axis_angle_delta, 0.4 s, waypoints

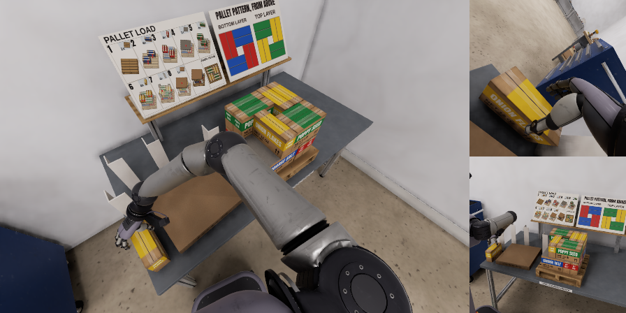R 394 196 130, 0 0 -100, -31 95 0, 74, tips 13 -4 105, 18 83 105, 4 83 105, -11 83 102. Base. Head -23 53. Camera 120 -29 788, 56 -24 -80, -39 -92 0

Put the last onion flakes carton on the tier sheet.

position: -0.2 0.1 -3.4; rotation: -0.32 -0.92 0.25 0.4; gripper: 7.5; thumb: 0.0 0.0 0.0; index: 0.0 0.0 0.0; middle: 0.0 0.0 0.0; ring: 0.0 0.0 0.0
base: 0.0 0.0 -0.1
